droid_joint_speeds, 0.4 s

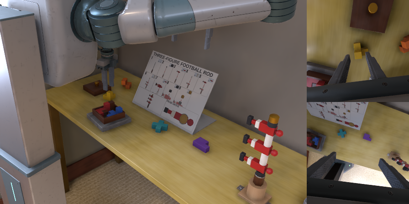R joints 108 58 -88 130 -72 97 -107, 444 -276 467, 0 0 -100, 0 -100 0, 128. L joints 57 45 -83 102 63 -79 157, 544 260 83, 0 0 -100, 99 16 0, 46. Torso joints 842. Base. Camera -528 -828 813, 71 52 -48, 60 -80 3

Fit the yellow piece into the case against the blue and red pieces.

[0.00, 0.00, 0.00, 0.00, 0.00, 0.00, 0.00, 0.00, -0.10, -0.06, -0.02, -0.15, -0.08, 0.11, -0.07, 0.64, 0.000, 0.000, 0.000, 0.000]
